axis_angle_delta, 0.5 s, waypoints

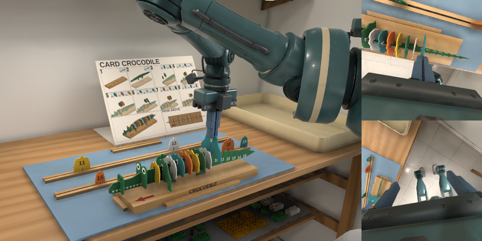R 415 39 330, 0 0 -100, 0 -100 0, 110. L 224 430 143, 1 1 -100, 75 -66 0, 2. Base. Camera -684 311 469, 93 21 -31, 24 -97 4

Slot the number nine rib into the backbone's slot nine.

right position: 0.0 0.0 0.0
left position: 0.0 -0.1 -3.9; rotation: -0.97 0.23 0.09 0.4; gripper: 0.0
